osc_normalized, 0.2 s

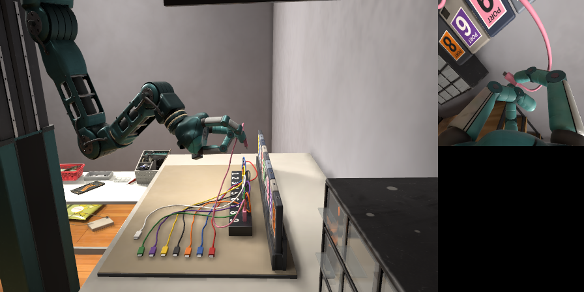R 633 -121 232, 99 0 -17, 15 44 89, 24, tips 0 30 106, 13 8 139, -14 8 139. Base. Camera 759 -858 436, -23 93 -27, 97 24 -3

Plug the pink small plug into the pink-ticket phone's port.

[0.070, 0.047, -0.026, 0.204, 0.111, 0.040, 0.88, 0.000, 0.000, 0.000, 0.000, 0.000, 0.000, 0.000, 0.000, 0.000, 0.000, 0.000, 0.000]
